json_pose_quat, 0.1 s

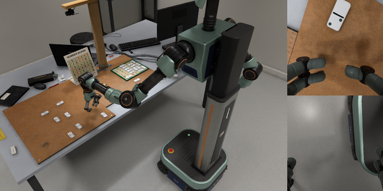R 2 -309 447, 0 0 -100, 9 100 0, 126, tips 0 -75 146, 12 74 147, -12 74 147. L 481 539 788, 0 -1 -100, -38 92 -1, 27, tips 0 23 130, 12 -21 131, -12 -22 131. Base. Camera -555 1026 1793, 57 -51 -64, -69 -73 -3
{"right": {"position": [0.002, -0.309, 0.447], "rotation": [0.001, 0.044, 0.999, 0.001], "gripper": 0.126, "thumb": [0.000, -0.075, 0.146], "index": [0.012, 0.074, 0.147], "middle": [-0.012, 0.074, 0.147]}, "left": {"position": [0.481, 0.539, 0.788], "rotation": [0.002, 0.195, -0.981, 0.003], "gripper": 0.027, "thumb": [0.000, 0.023, 0.130], "index": [0.012, -0.021, 0.131], "middle": [-0.012, -0.022, 0.131]}, "base": [0.000, 0.000, 0.000]}

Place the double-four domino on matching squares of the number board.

{"left": {"position": [0.465, 0.591, 0.788], "rotation": [0.000, 0.124, -0.992, -0.001], "thumb": [0.000, 0.022, 0.130], "index": [0.012, -0.021, 0.130], "middle": [-0.012, -0.021, 0.131]}}
